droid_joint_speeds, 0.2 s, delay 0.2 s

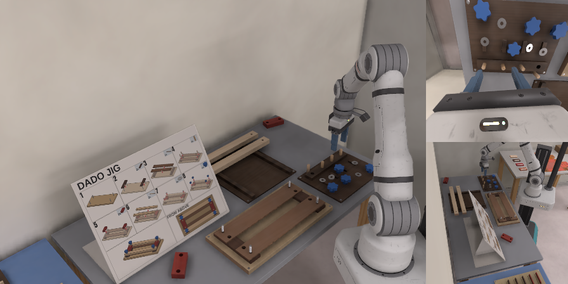R joints 98 28 106 0 47 -48, -10 -509 947, 0 0 -100, 77 64 0, 65. Torso joints 492. Base. Camera 665 849 1922, -12 -83 -55, -98 17 -4

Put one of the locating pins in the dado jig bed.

[0.03, 0.08, -0.08, 0.02, 0.01, 0.05, 0.41, 0.000, 0.000, 0.000, 0.00]
